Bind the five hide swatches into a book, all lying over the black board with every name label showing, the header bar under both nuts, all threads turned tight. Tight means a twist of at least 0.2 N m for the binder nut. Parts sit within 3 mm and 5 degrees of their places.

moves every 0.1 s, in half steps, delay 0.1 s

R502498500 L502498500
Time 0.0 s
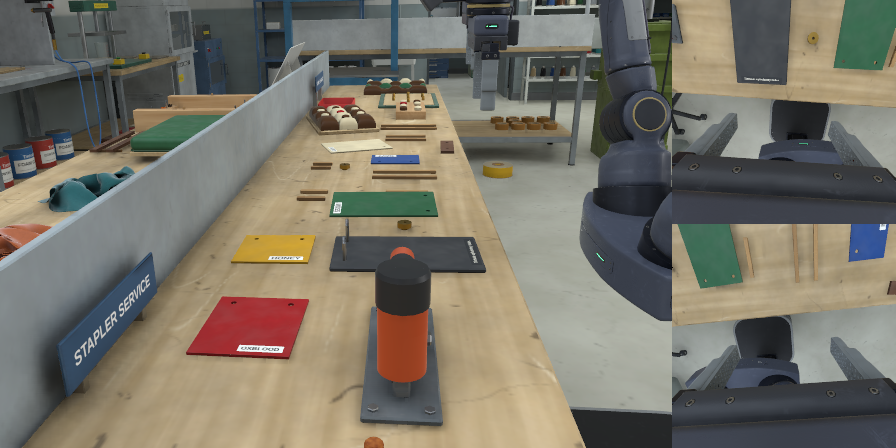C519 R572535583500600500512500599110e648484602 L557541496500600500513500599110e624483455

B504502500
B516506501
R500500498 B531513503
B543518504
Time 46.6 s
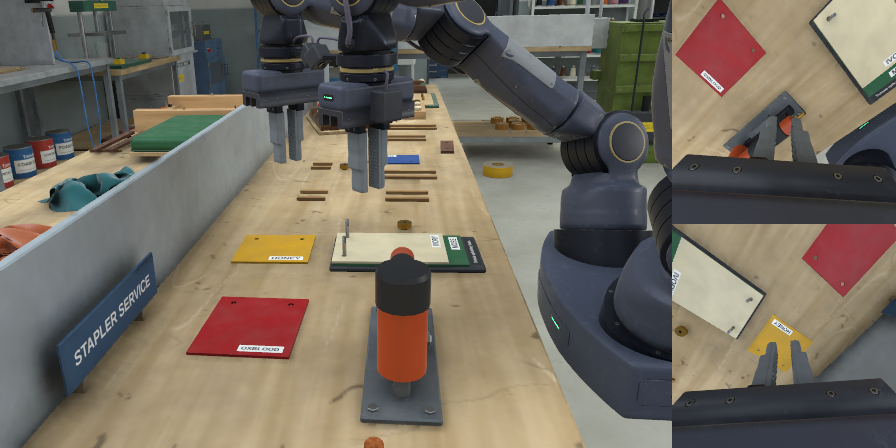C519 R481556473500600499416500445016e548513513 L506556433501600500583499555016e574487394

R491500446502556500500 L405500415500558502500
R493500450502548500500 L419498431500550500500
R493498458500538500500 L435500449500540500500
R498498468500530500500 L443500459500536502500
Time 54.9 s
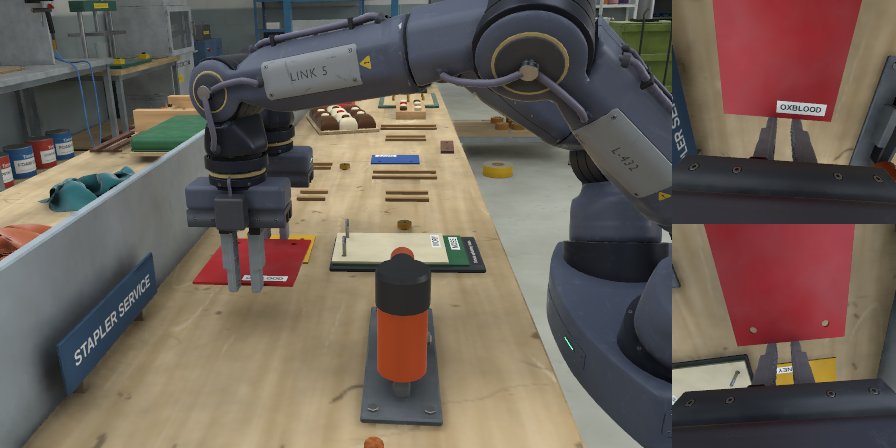C519 R477582466500600502401500513016e544518509 L472581424500600498599500488016e542508396

B500433500
B500437500
B500440500
B500448500
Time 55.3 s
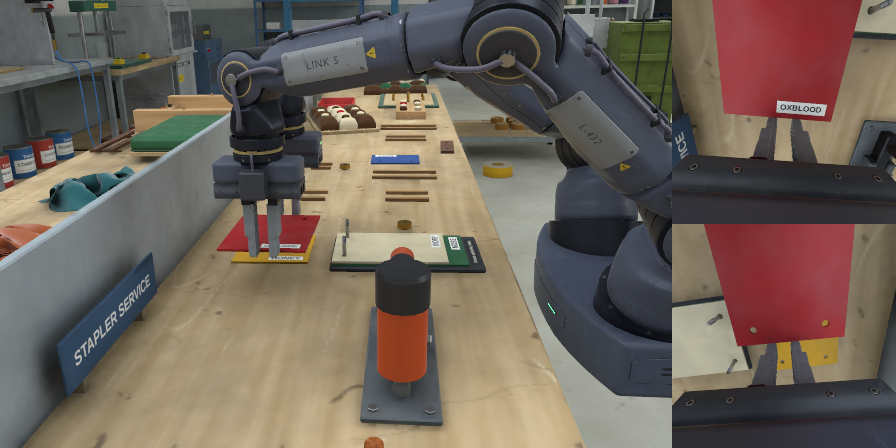C519 R480582492500600502401500513016e547519536 L475581451500600498599500488016e545508422

B500460500
R502496480496498500500 B500471500
B500485500
hold
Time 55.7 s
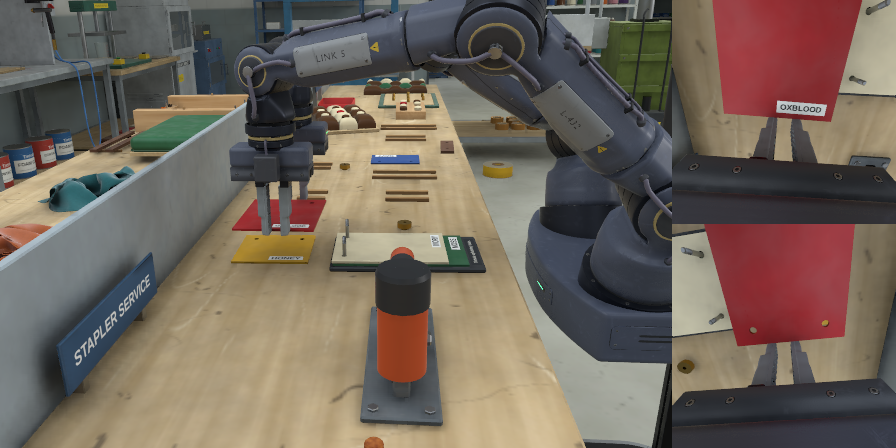C519 R481582508500600502401500513016e548519548 L476581467500600498599500488016e546508435

hold
R504496484
hold
hold
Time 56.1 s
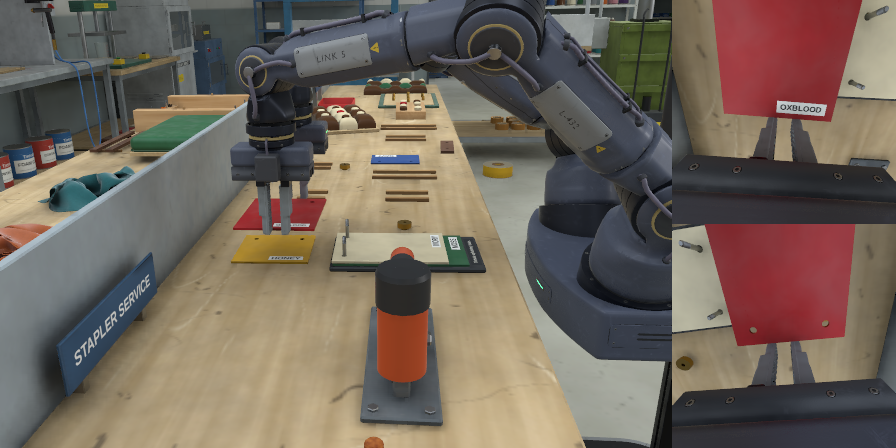C519 R482582508500600502401500513016e548519548 L476581466500600498599500488016e546508435

hold
hold
R508496486494488500500 L524496516504490500500
R512496486494476500500 L546496515504476500500
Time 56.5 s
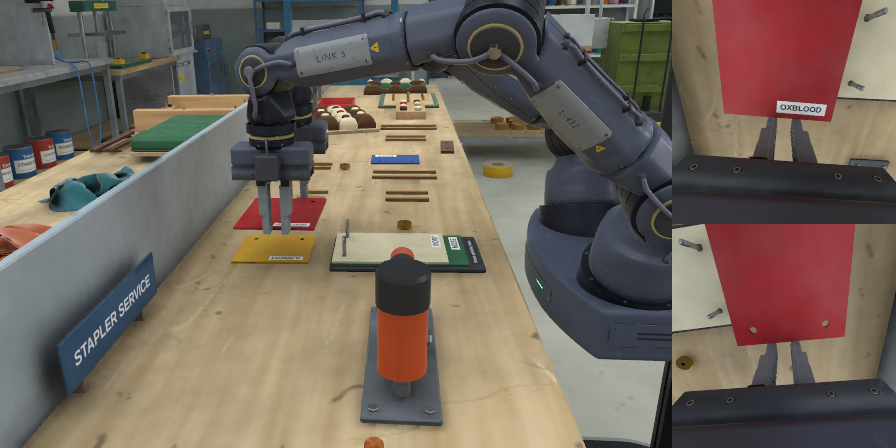C519 R482582508500600502401500512016e548519548 L477581466500600498599500488016e546508435

R518494486496462500500 L568496517504462502500
R520496484496450500500 L584496519506452502500
R524498480494444500500 L592496523506448500500
R526498476494444500500 L590494525506448500500
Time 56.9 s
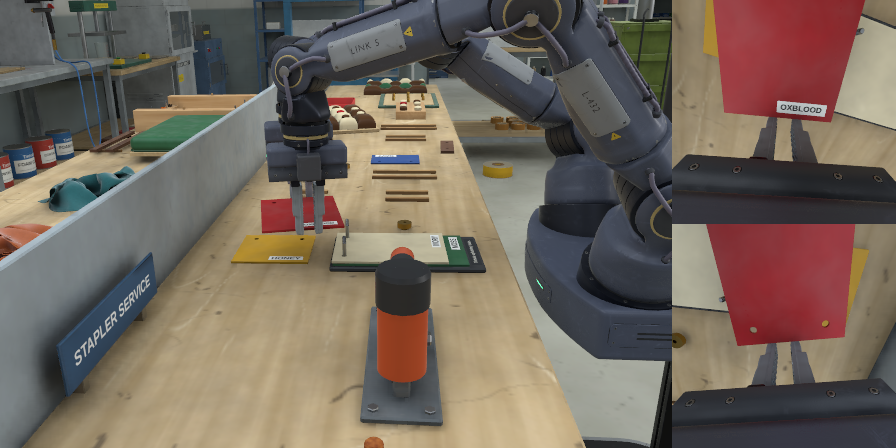C519 R484581507500600502402501479016e549517551 L493582466500600498598500521017e558498431

R528496472496444500500 L588494527504446502500
R530498468496444498500 L586494529504444502500
R534498466494444498500 L580496531504446502500
R536498464494444498500 L578496535504446502500
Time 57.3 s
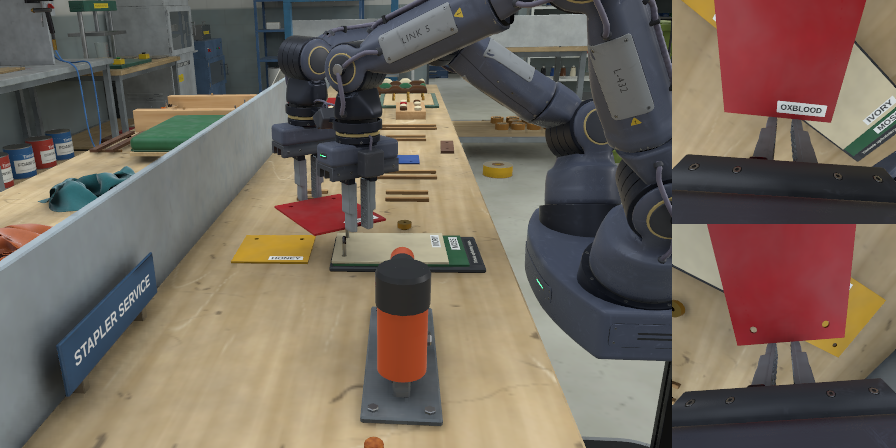C519 R488581504499600502417500444016e550516552 L511582469501600498583501556017e570490431

R539498459496444498500 L577494537504446502500
R543498457496444496500 L573494537504446504500
R547498455496444496500 L567494537504446504500
R551498455496442496500e498502500 L565494541504444506500
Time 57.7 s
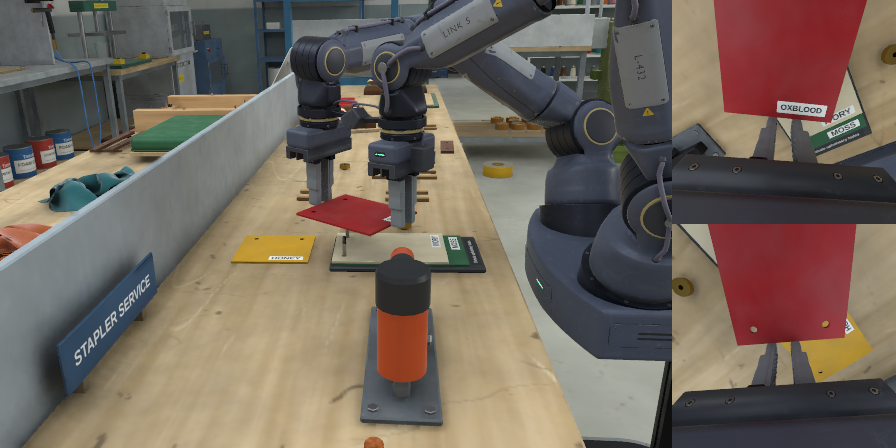C519 R494581498498600502443500418016e551515552 L528582474502600498556501583017e579486431

R553498455496444496500 L559494541504444506500
R557500455498446494500 L553494539504446506500
R555502459498450494500 L542496535504452506500
R552504465498458494500 L532500530504460506500
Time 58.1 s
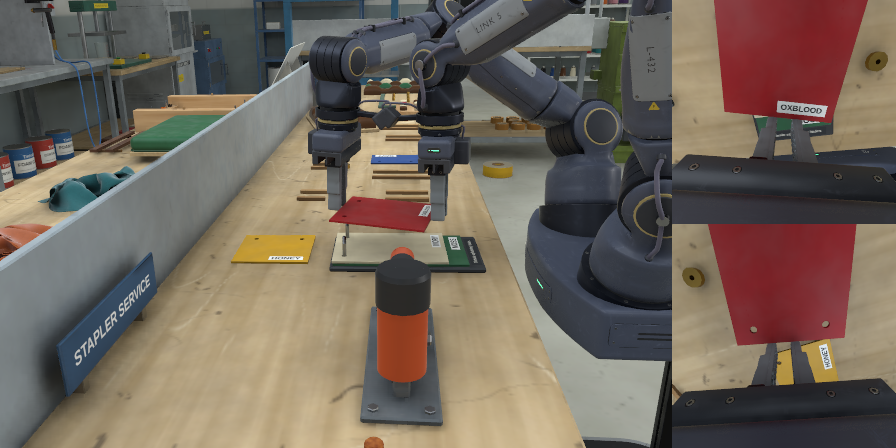C519 R501581491497600501477500403016e551515552 L541582481502600498523501597017e586484431

R544510477498472494500 L516506522504472506500
R536516484498480494500 L504510516502482506500
R528514490 L494506508502490506500
R522506494 L488500504
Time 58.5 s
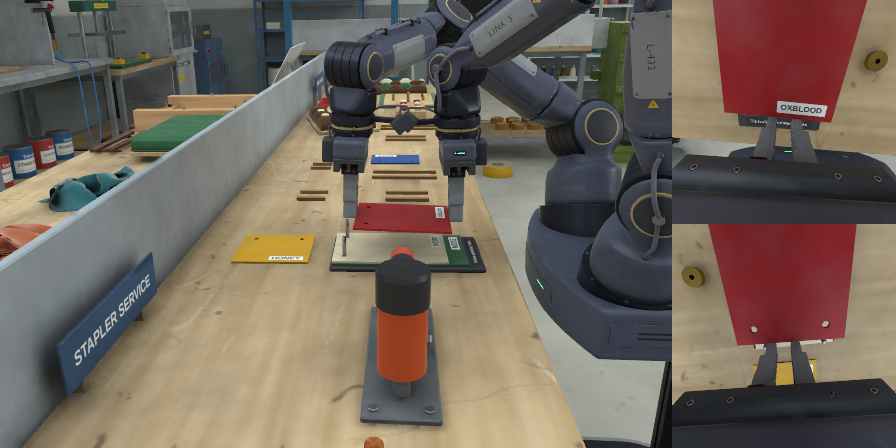C519 R504583488497600500490500400016e551515552 L546584483503600499510501600017e586484432

L486496502
hold
R516502496 L482494502
R502504496500496492500 L468496504
R486506494500494492500 L452498505502496508500
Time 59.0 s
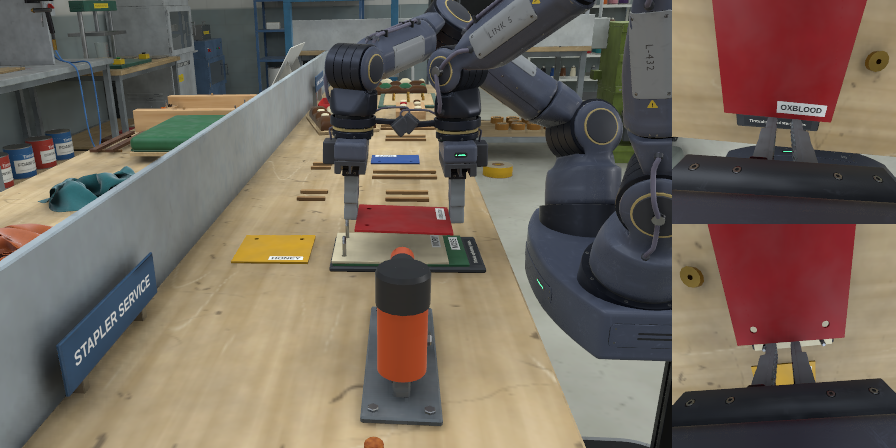C519 R504584488497600500490500400016e550515551 L546584483503600499509501600017e585484433

R478506494 L444498505502494508500
R480506494500496494500 L446498503
R494506494500496494500 L460498503
R506508494 L472502500
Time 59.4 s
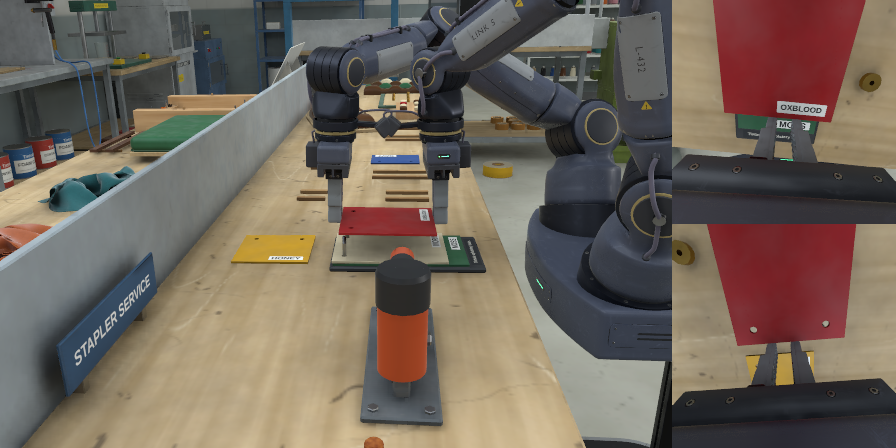C519 R496585488497600500493500400016e548519547 L538585484503600499507500600017e581485435

R514508496 L480504500
R516510496 L482506500
R518512498 L484506502500498506500
R518514498 L484506502
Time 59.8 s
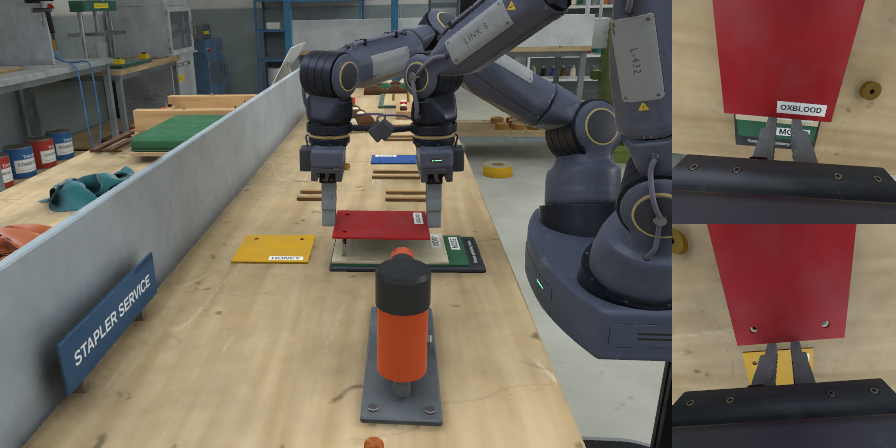C519 R495586487497600500493500400016e547520547 L537587484503600499507500600017e579485436

L484502502
hold
hold
hold
R520506496 L486500498
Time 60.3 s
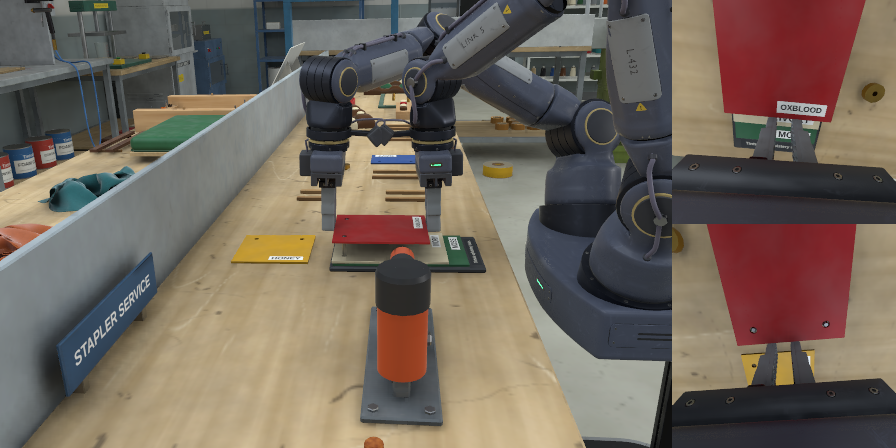C519 R495588487497600500493500400016e547521547 L537588484503600499507501600017e578485436

R520510494 L486504498
R520518496 L484512498
R518524498 L484516500
R518528498 L484520500
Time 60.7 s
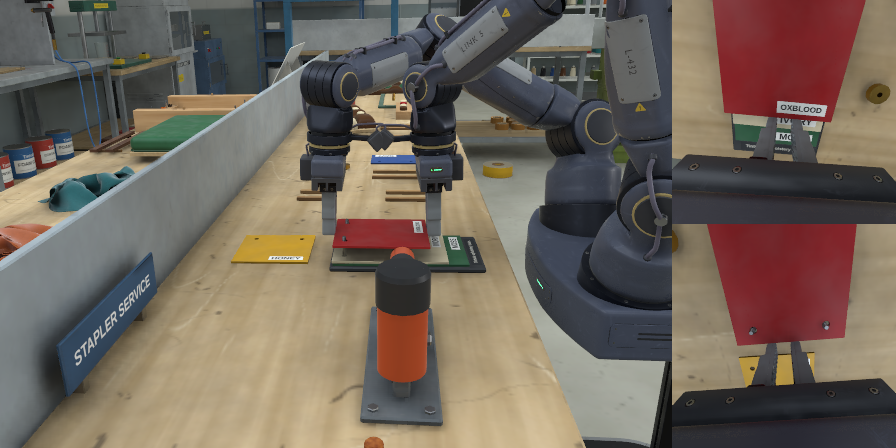C519 R495590487497600500493499400016e547521547 L537591484503600499507501600017e577486437

R520534498500498494500 L484520500
R520532498 L486516500
R520526498 L486508500
R518508496
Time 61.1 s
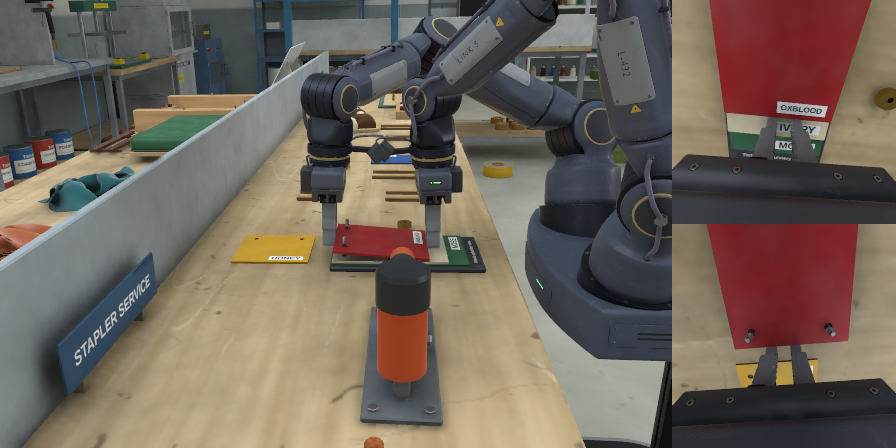C519 R495595487497600499493499400015e546523548 L537595484503600499507501600017e575487438

hold
hold
R518492496 L486484502
R518482496 L486470500
R520476496 L486462500
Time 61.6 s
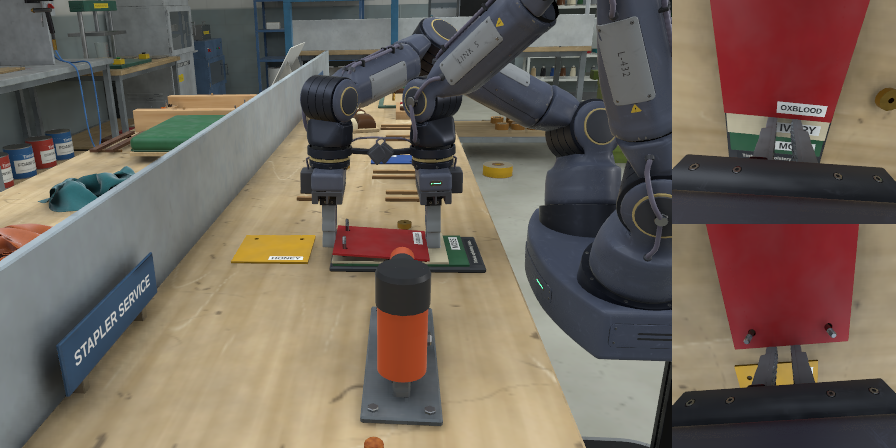C519 R495594487498600500493499400015e546522548 L537593484503600499507501600017e576486437

R520478496 L486462500
R518486496 L484474502
hold
hold
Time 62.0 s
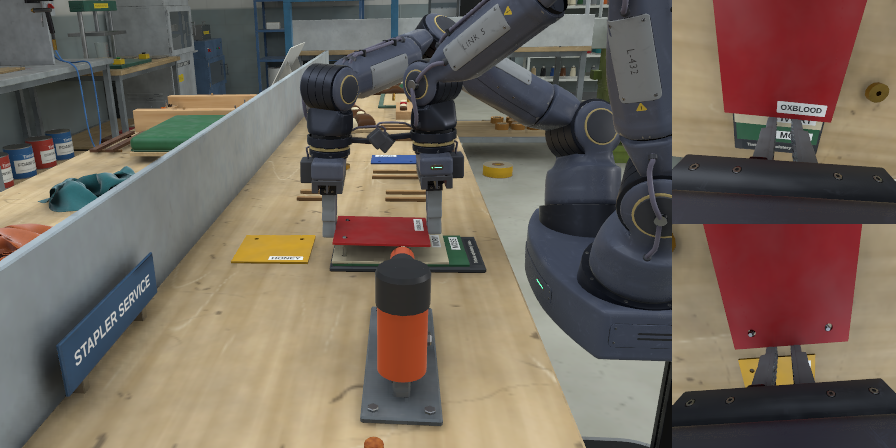C519 R496590487498600500493500400015e547521547 L537588484503600499507501600017e578485436

hold
R518504496 L484498502
R518508498 L484502502
R516512498 L482504502
R516510498 L482502502
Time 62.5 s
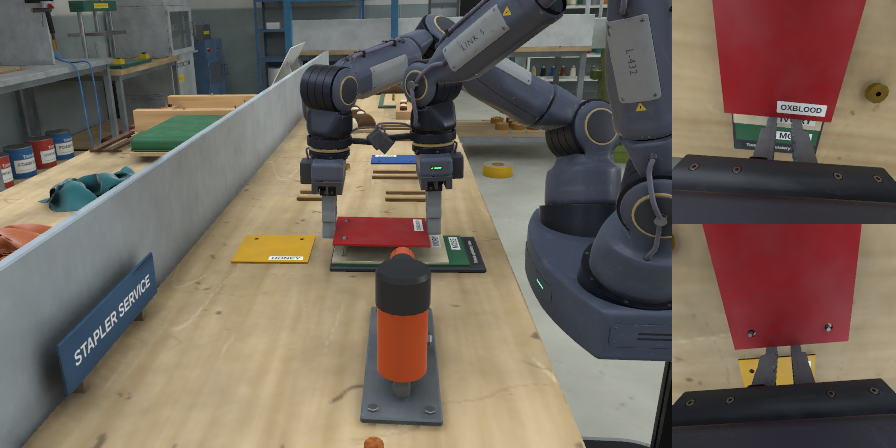C519 R495592487498600500493499400015e546522547 L537589484504600499507501600017e578486436

R516506496 L482500500
R518504496 L484498500
R520502496 L486496500
hold
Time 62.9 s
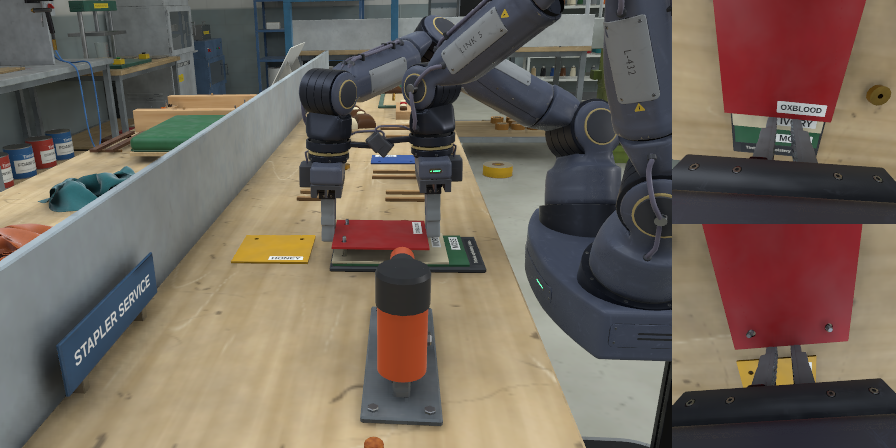C519 R495592487498600500493499400015e546522547 L537590484503600499507501600017e577486437

R520500496 L486496502
hold
R520502498
R518502498
L484496504
R516500498 L482496502
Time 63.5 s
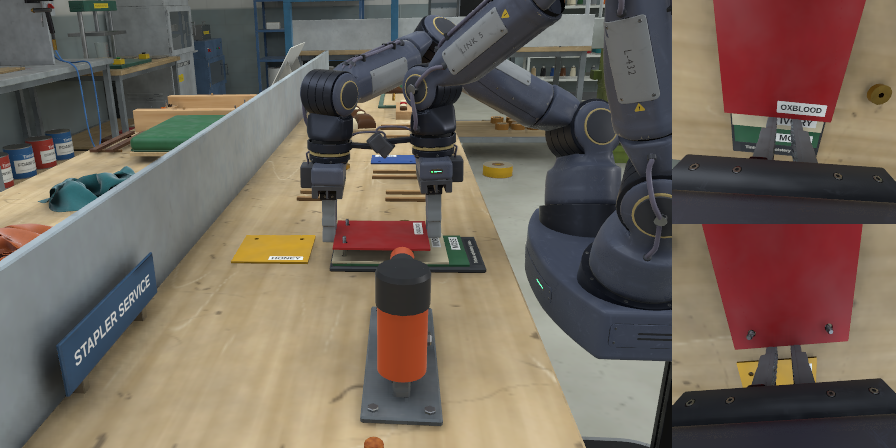C519 R495593487498600500493499400015e546522548 L537590484503600499507501600017e577486437

hold
R516502496 L482496500
R518508496 L484502500
R520512496e494512504 L486506500
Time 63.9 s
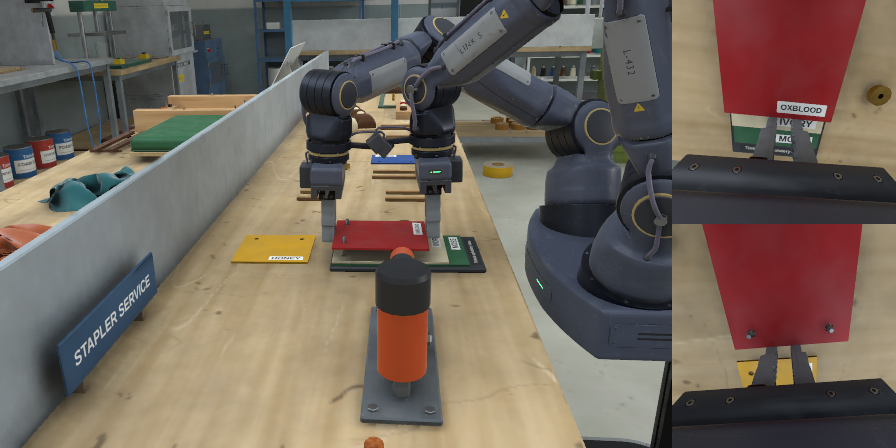C519 R495593487498600500493499400015e546522547 L537591484503600499507501600017e577486437

R520512498 L486506502
R518510498 L484504502
hold
hold
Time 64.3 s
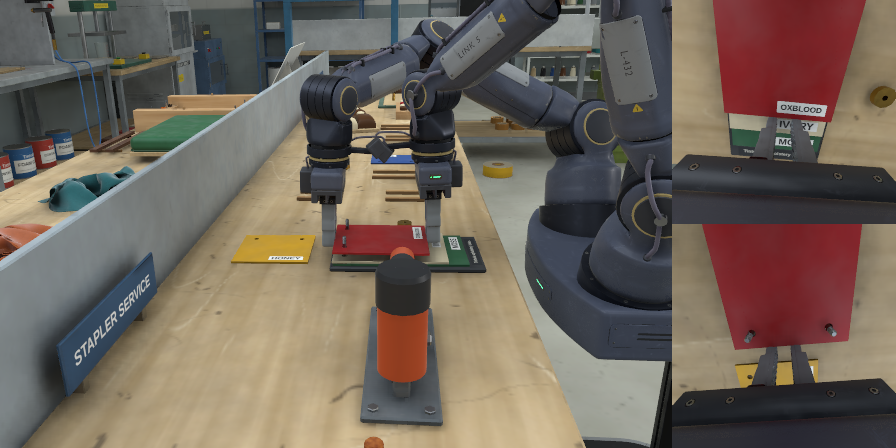C519 R495595487498600500493499400015e545524548 L537593484503600499507501600017e576486438

hold
R518504496 L484498500
R518506496 L484502500
R518510496 L484506500
R518512496 L484506502
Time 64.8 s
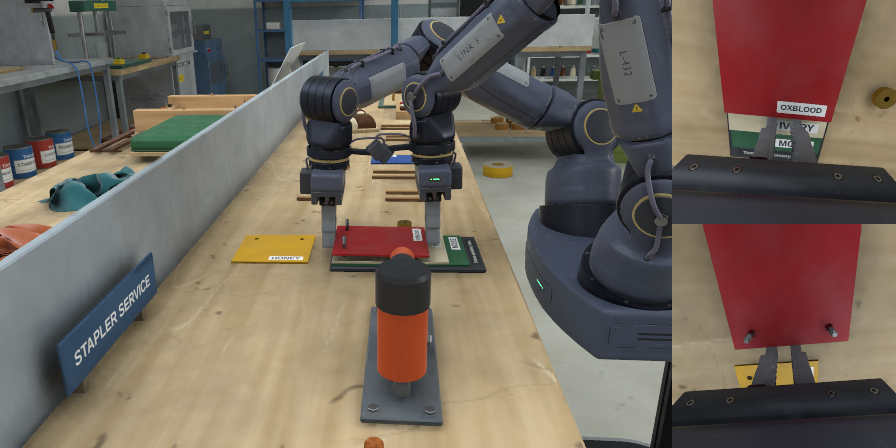C519 R495595487498600500493499400015e545524548 L537594484503600499507501600017e575487438

hold
hold
L484496500
hold
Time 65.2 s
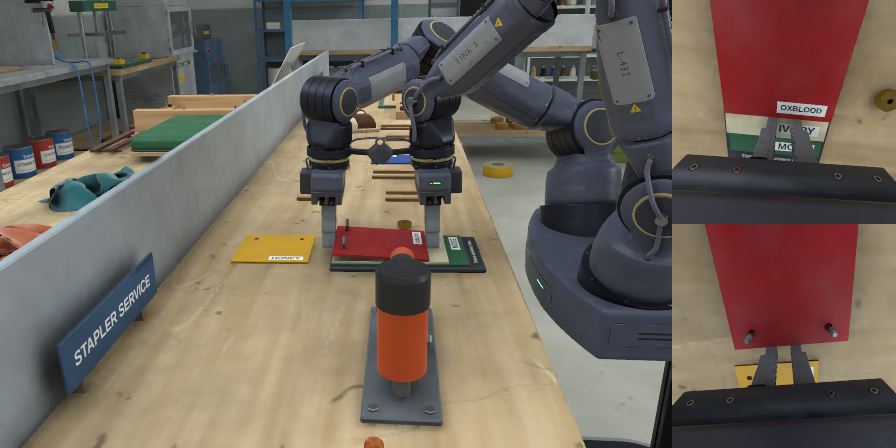C519 R495596487498600499493499400015e545525548 L537595484503600499507501600017e575487438

hold
R512502498 L490496500
R508502498 L496496500
R502500498 L500496500
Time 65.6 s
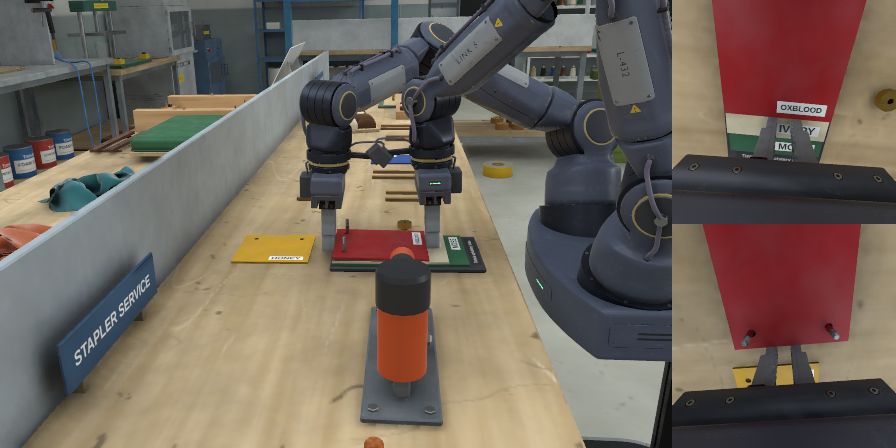C519 R495597487498600500493499400015e545525548 L537595484503600499507501600017e575487438

R500498498 L504496500500500506500
R498494498 L506494500
R498488502 L506488500
R500466502 L502470500
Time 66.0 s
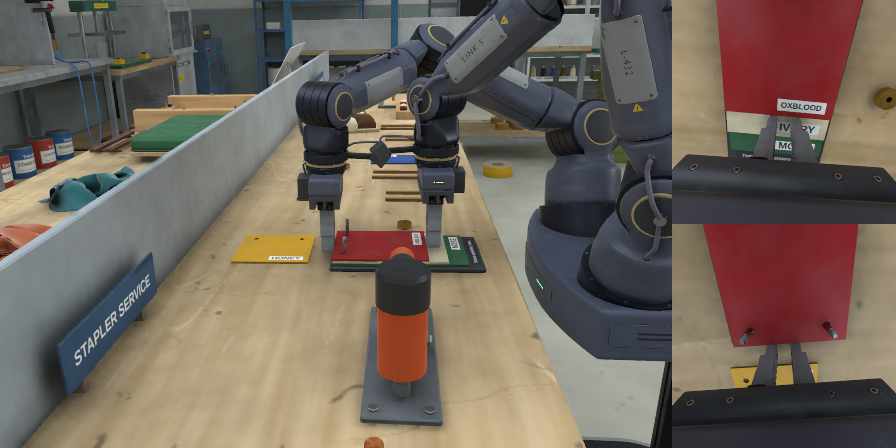C519 R495596487500600500494500400016e544525547 L537594484500600500507500600016e577486437

R498442506500506500500 L496452498500504500500
R486428518500522500500 L480442488500520500500
R472432534500538500500 L460444479500540500500
R467458542500552500500 L442464471500552500500
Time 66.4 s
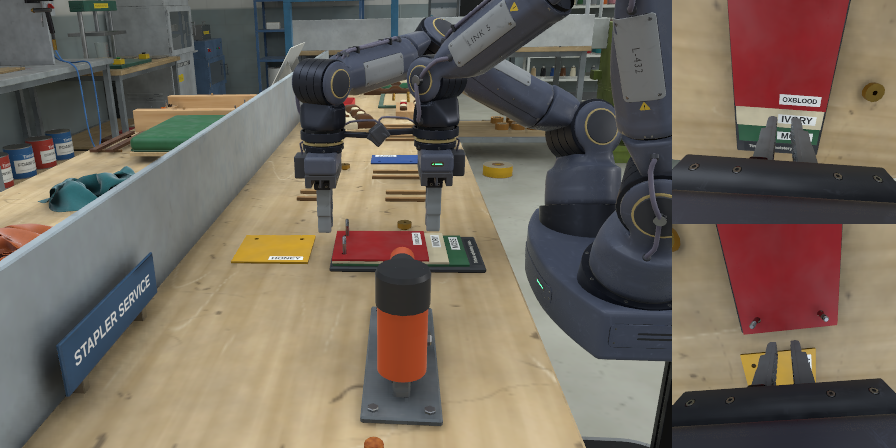C519 R492585489500600500484499401016e547521547 L535584482500600500516500599016e581485433

R465482546500558500500 L432486469500558500500
R467496546500560500500 L426498469500560500500
R471500546500560500500 L422500471500562500500
R477500542500562500500 L418500475498562500500
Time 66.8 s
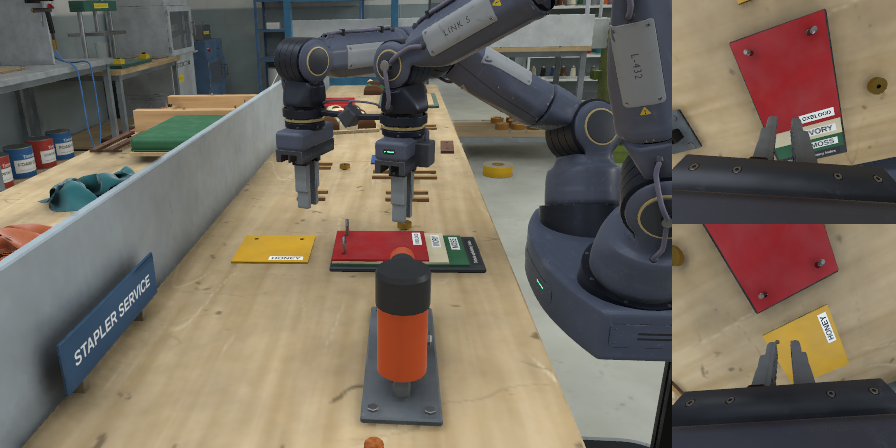C519 R485581499500600500446500416016e547521548 L520581476500600500554500584016e574488432

R479498538500562500500 L414500479498562500500
R480498534500562500500 L410498485500562502500
R484498528500562500500 L408498487500562502500
R486500524502560500500 L408498491500562500500
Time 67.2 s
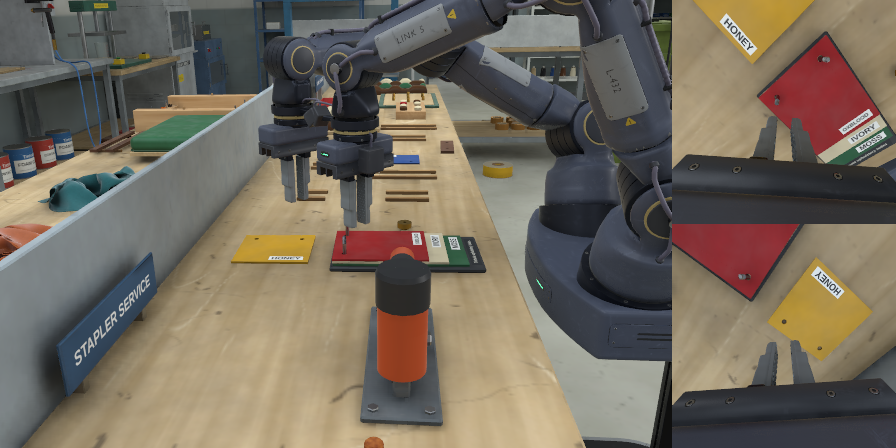C519 R481581506500600499415500447016e547521550 L501581473500600500585500553016e561495433

R486500520502560500500e494512498 L406500495500562500500
R486502514500560500500 L408504501500562502500
R488508512500560500500 L410510505500560502500
R492530506500548500500 L430530507500548502500
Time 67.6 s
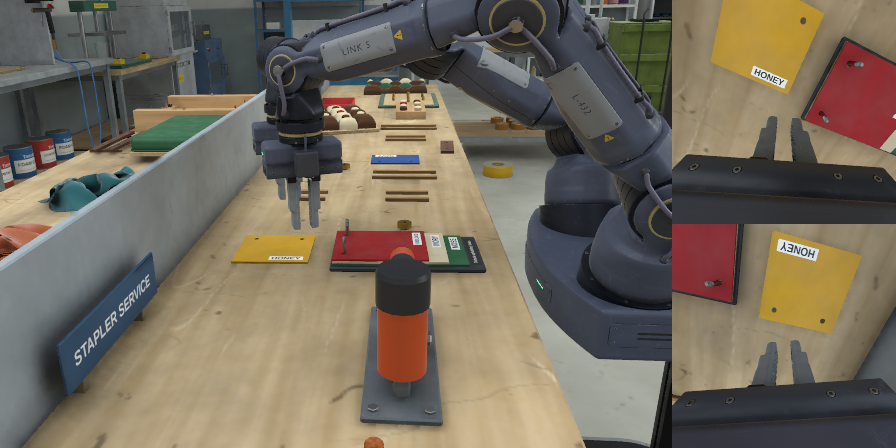C519 R477582510500600500401500488016e546523549 L482582472500600500599500512016e547506437

R494550502500532500500 L452550507500532502500
R498552502500514500500 L478550504500516502500
R502538502 L494538502
R504520502 L502520500
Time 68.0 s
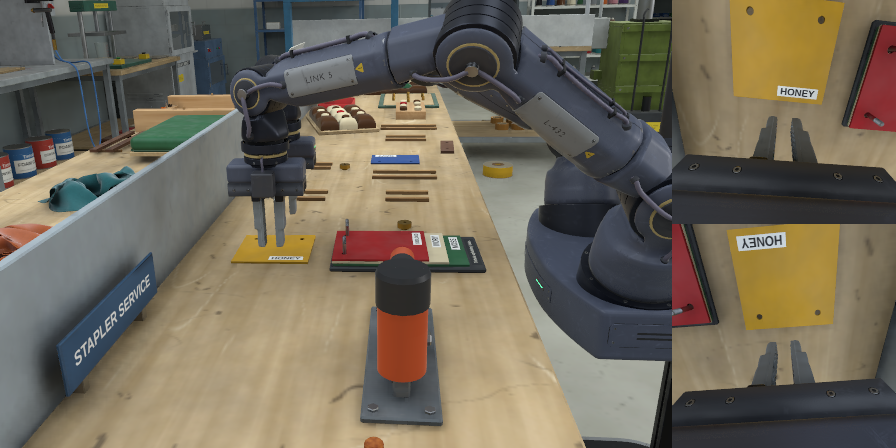C519 R476591511500600500400500508016e544526550 L473591474500600500600500492016e541514439

R502506500500500502500
R502500500
hold
R502500502 L502500502
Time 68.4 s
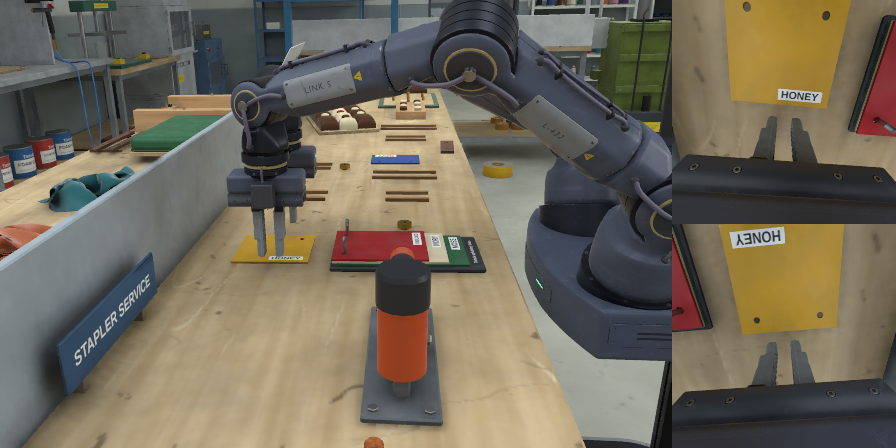C519 R476593511500600500400500508016e544526550 L473593473500600500600500492016e541514439

R502512502 L502510504
R502526500 L502522508
R502530500 L502526506
R502524500 L502522502
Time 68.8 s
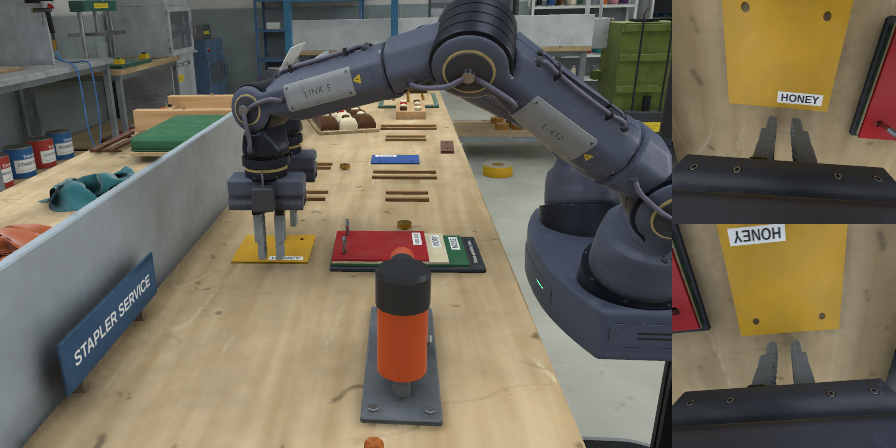C519 R476596511500600500400500508016e544527550 L473596474500600500600500492016e540515439

R502514500500502500500 L504514500
L502506502
R502500496500500500500 L502500508
R502500490 L502500512e494510502
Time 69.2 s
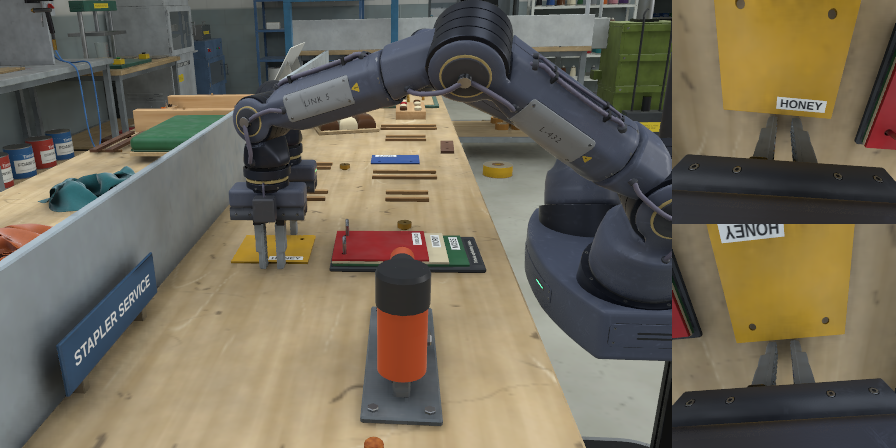C519 R476599511500600500400500509016e543528550 L473599475500600500600500492016e539516440

R502500486 L504498514
R502500486 L502498512
R502500486
hold
